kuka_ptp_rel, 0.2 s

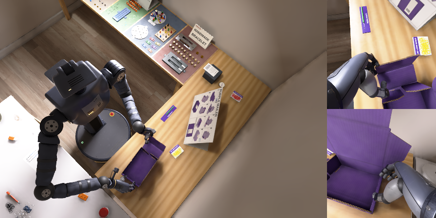R joints 66 53 -104 100 27 -22 94, 529 -154 90, -2 48 -88, 100 6 1, 53, tips 16 13 124, 21 80 126, 5 81 125, -13 81 121, -28 83 109. L joints 1 7 -26 114 -12 -101 137, 447 141 74, 50 -37 -78, 16 -85 50, 26, tips 16 -18 107, 16 -74 107, 6 -43 75, -10 -40 66, -21 -39 59. Torso joints 763. Base. Camera 630 -170 1683, -16 33 -93, 75 65 10

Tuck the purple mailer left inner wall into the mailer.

R: PTP_REL {A1 0.15, A2 0.26, A3 -0.11, A4 0.10, A5 0.16, A6 0.24, A7 -0.10}
R: GRIP(61.7)
L: PTP_REL {A1 -2.15, A2 4.38, A3 2.20, A4 -0.16, A5 3.54, A6 3.85, A7 0.19}
L: GRIP(26.2)
L: SET_index({index_x 0.0, index_y -1.0, index_z -0.1})
SET_torso({t1 -1.0})
